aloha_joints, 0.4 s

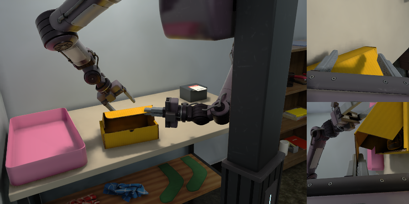R joints 9 27 -102 79 68 16 -58, 313 26 142, 79 61 4, 8 -4 -100, 2. L joints 60 24 -91 64 -50 15 -94, 495 9 117, -11 -59 -80, -60 -60 53, 91. Torso joints 931. Base. Camera -373 616 500, 70 -63 -33, -68 -73 -5
[1.043, 0.419, -1.582, 1.112, -0.872, 0.268, -1.642, 0.83, 0.157, 0.470, -1.784, 1.387, 1.193, 0.276, -1.005, 0.02, 0.931, 0.000, 0.000, 0.000]

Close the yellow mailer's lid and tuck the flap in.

[1.043, 0.420, -1.582, 1.114, -0.872, 0.268, -1.641, 0.83, 0.278, 0.605, -1.841, 1.387, 1.086, 0.432, -0.919, 0.04, 0.931, 0.000, 0.000, 0.000]
